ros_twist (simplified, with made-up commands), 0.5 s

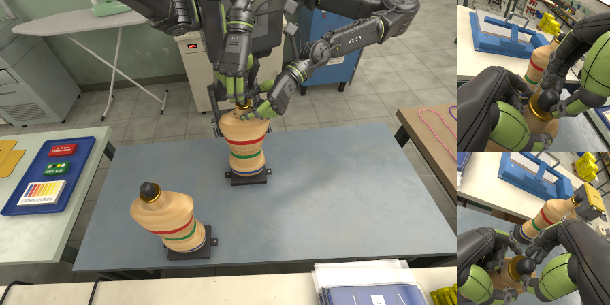R 423 -115 371, 0 -1 -100, 81 -59 0, 24, tips 14 26 124, 24 68 126, 6 64 124, -10 42 56, -22 41 51. L 425 -108 326, -29 -84 -45, -95 33 0, 36, tips 15 -11 124, 15 -82 126, 6 -43 74, -10 -40 66, -21 -39 60. Base. Camera 881 -232 738, -62 8 -78, 27 96 -11

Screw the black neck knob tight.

right_twist: {linear: {x: 0.002, y: -0.004, z: -0.001}, angular: {x: 0.01, y: 0.02, z: 2.00}}
right_gripper: {position: 0.034}
right_thumb: {thumb_x: 0.001, thumb_y: -0.004, thumb_z: 0.000}
right_index: {index_x: 0.000, index_y: 0.002, index_z: 0.000}
right_middle: {middle_x: 0.002, middle_y: 0.009, middle_z: 0.003}
right_ring: {ring_x: 0.000, ring_y: -0.001, ring_z: 0.012}
right_little: {little_x: -0.001, little_y: -0.004, little_z: 0.010}
left_twist: {linear: {x: 0.000, y: -0.003, z: 0.000}, angular: {x: 0.00, y: 0.00, z: 0.00}}
left_gripper: {position: 0.037}
left_thumb: {thumb_x: 0.000, thumb_y: 0.000, thumb_z: 0.000}
left_index: {index_x: 0.000, index_y: 0.000, index_z: 0.000}
left_middle: {middle_x: 0.000, middle_y: 0.000, middle_z: 0.000}
left_ring: {ring_x: 0.000, ring_y: 0.000, ring_z: 0.000}
left_little: {little_x: 0.000, little_y: 0.000, little_z: 0.000}
cmd_vel: {linear: {x: 0.000, y: 0.000}, angular: {z: 0.000}}
